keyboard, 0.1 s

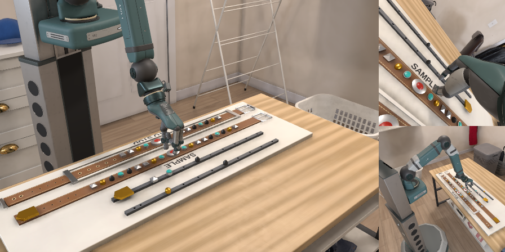R -54 596 983, -6 100 -7, 69 -1 -73, 12, tips 15 28 125, 15 66 126, 6 44 74. Base. Camera 1382, 0 47 88, 100 0 0

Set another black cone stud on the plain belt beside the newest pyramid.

> d22 s3
